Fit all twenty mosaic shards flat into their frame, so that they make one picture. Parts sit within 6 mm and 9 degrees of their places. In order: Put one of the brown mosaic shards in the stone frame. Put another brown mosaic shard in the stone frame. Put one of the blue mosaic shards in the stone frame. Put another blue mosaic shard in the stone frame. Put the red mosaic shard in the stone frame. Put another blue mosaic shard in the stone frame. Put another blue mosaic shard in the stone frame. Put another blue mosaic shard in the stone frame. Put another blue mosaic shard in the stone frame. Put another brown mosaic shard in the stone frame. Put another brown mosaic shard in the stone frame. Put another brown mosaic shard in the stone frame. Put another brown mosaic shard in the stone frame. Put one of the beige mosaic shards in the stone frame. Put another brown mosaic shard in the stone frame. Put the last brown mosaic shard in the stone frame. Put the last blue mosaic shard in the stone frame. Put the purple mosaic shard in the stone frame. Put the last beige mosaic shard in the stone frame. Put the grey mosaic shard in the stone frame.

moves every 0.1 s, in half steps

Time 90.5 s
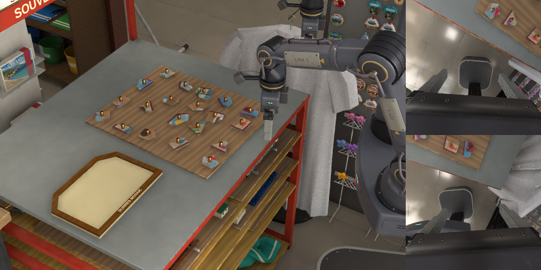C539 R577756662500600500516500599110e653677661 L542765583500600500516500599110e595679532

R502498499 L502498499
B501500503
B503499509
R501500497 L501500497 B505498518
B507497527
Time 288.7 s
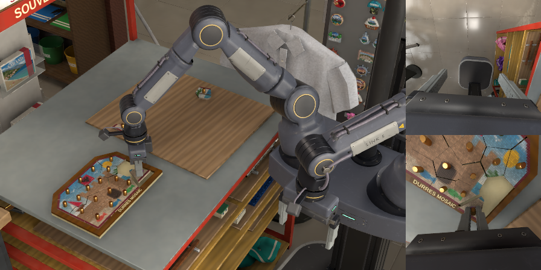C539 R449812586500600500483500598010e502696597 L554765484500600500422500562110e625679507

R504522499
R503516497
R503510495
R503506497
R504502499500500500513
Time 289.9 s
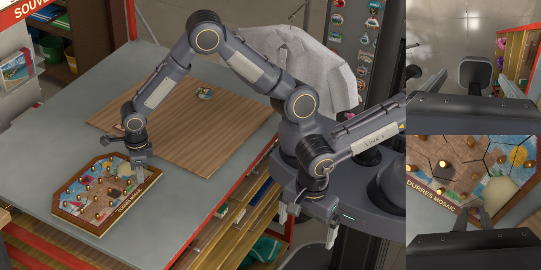C539 R449817585500600500483500598023e500698596 L554765484500600500422500562110e625679507

R502482501
R501464504500502500500
R497454513500512500500
R494454524501522502500
R491466536500530500500
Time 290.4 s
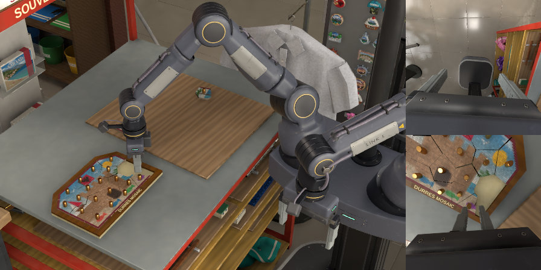C539 R448807589500600500494500600023e504694598 L554765484500600500422500562110e625679507

R491480540500536500500
R489490541500536500500
R491492540500536500500
R491494542500536500500
R489496543500536500500
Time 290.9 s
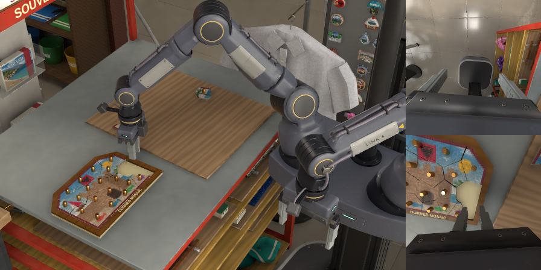C539 R444805600500600500528500596023e504694600 L554765484500600500422500562110e625679507

R491498540500538500500
R491498540500536500500
R489498541501536502500
R491498540502536501500
R491498540500536500500
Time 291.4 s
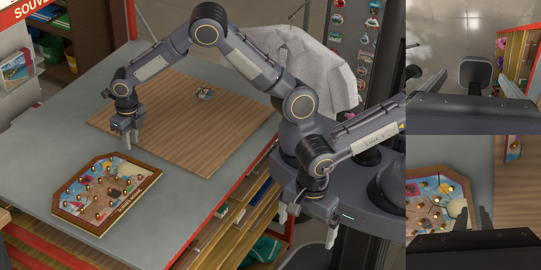C539 R441805610500600500557500582023e501696602 L554765484500600500422500562110e625679507

R491498540500536500500
R489498541500536500500
R491498540500534500500
R491498540500534500500
R491498540501536502500
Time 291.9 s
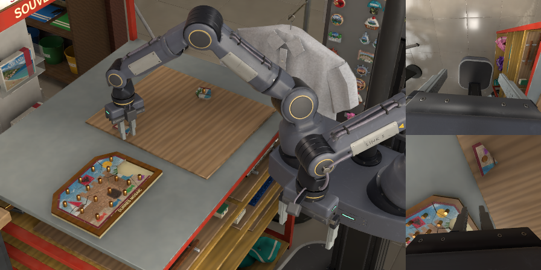C539 R437805623500600500583500555023e498700603 L554765484500600500422500562110e625679507

R490498538501536502500
R491498540500536500500
R491500540500536500500
R491502540500536500500
R490502538501536502500
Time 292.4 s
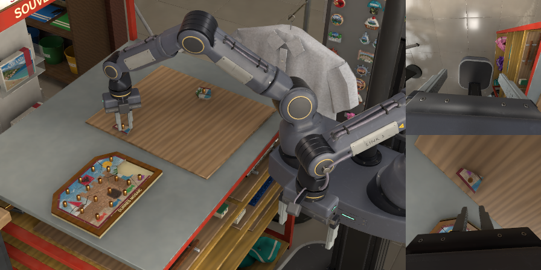C539 R434806633500600500597500523023e495704606 L554765484500600500422500562110e625679507

R491502540501536502500
R491504540500534500500
R489508541500536500500
R491510536500532500500
R493510533501528502500
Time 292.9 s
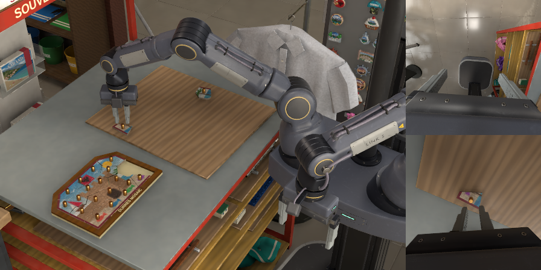C539 R431808644500600500600500491023e490711609 L554765484500600500422500562110e625679507

R496508522501520502500
R499504513500512500500
R500500506
hold
hold
hold
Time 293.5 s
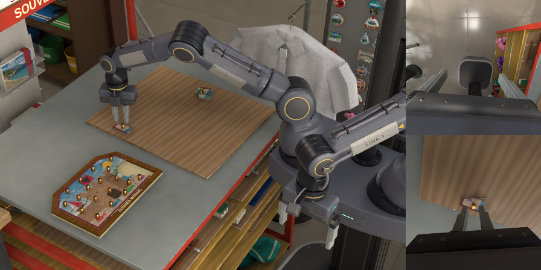C539 R430810647500600500598500483023e489714610 L554765484500600500422500562110e625679507

R504508499
R504518499
R504524501
R504524501
R502520501
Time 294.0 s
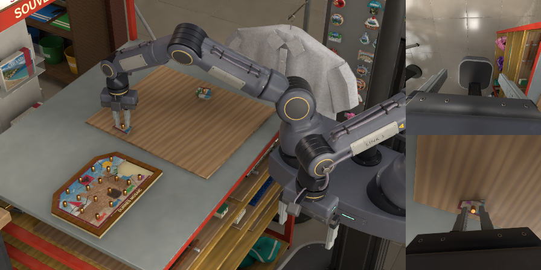C539 R430815647500600500598500483023e487716610 L554765484500600500422500562110e625679507

R502512499
R502504499
hold
R502498501500500500477
hold
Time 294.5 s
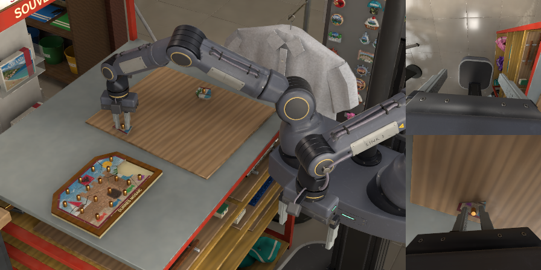C539 R430817647501600500598500483023e487717610 L554765484500600500422500562110e625679507

hold
hold
hold
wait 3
R504480499
R504462499501498502500
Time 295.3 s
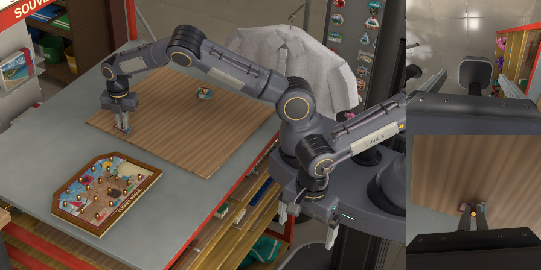C539 R430815647501600500598500483010e487717610 L554765484500600500422500562110e625679507

R505452495501488502500
R507452488500478500500
R509462481499470498500
R511478480499466498500
R509488481500464500500
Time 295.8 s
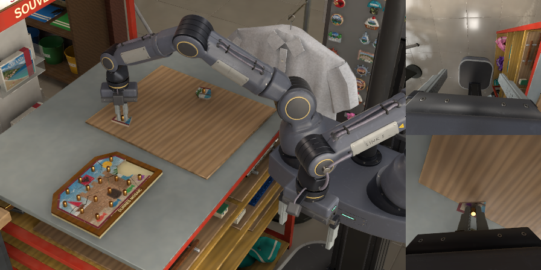C539 R432805643500600500600500505010e492709609 L554765484500600500422500562110e625679507

R509490481500462500500
R510490478500462500500
R510492478498464501500
R510494478498464501500
R511496480500464500500
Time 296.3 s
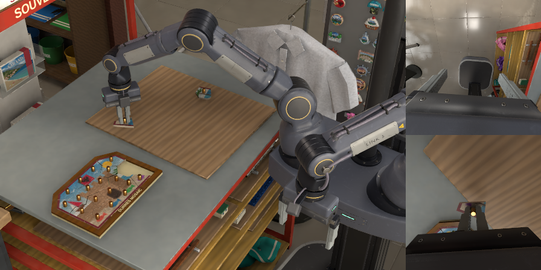C539 R434804637500600500592500539010e495705609 L554765484500600500422500562110e625679507

R511496480500462500500
R509496481500462500500
R509496481500464500500
R510496478500464500500
R511496480500464500500
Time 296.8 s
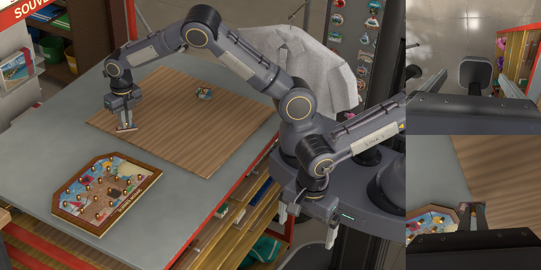C539 R436803632500600500572500569010e497701609 L554765484500600500422500562110e625679507

R511498480500464500500
R511498480500464500500
R510498478500462500500
R509498481500462500500
R511498480500464500500
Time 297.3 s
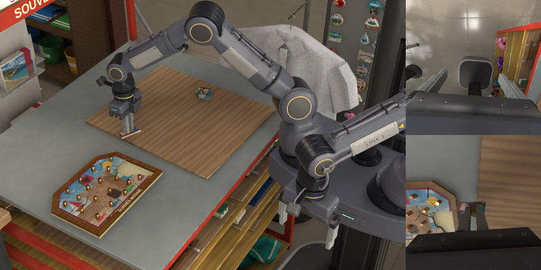C539 R438803626500600500543500590010e499699609 L554765484500600500422500562110e625679507

R511498480500464500500
R510498478500464500500
R510498478500462500500
R509496481500464500500
R509498481500464500500
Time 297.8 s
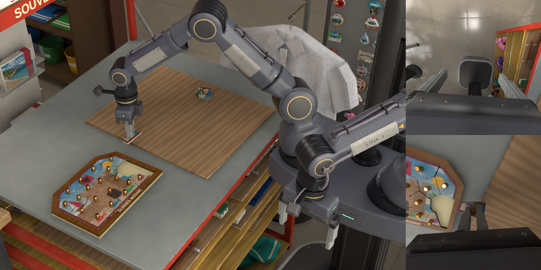C539 R440803620500600500510500599010e501697609 L554765484500600500422500562110e625679507

R510498478500462500500
R511498480500462500500
R511498480498464501500
R511498480500464500500
R509498479500464500500
